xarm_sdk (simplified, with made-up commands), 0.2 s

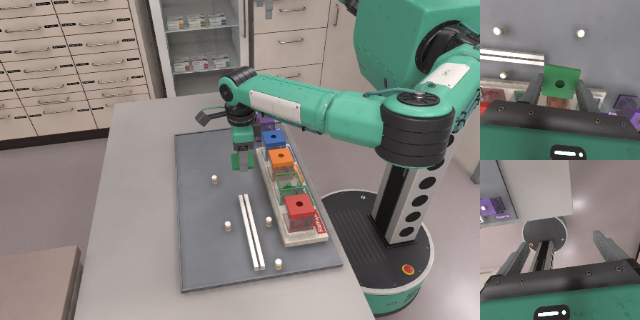R 416 -269 316, 0 0 -100, 0 -100 0, 110. L 590 209 113, 1 0 -100, -10 -99 -1, 55. Base. Camera 709 896 716, -12 -74 -66, -98 19 -3
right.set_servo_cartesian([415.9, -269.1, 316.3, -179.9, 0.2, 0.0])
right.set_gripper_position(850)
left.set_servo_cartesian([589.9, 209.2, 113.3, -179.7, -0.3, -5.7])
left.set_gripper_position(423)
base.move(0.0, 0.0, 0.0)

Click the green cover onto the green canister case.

right.set_servo_cartesian([415.9, -268.5, 316.5, -179.9, 0.1, 0.0])
left.set_servo_cartesian([552.5, 242.2, 125.6, -180.1, 0.1, -4.2])
left.set_gripper_position(340)
base.move(-0.1, -0.1, 0.0)
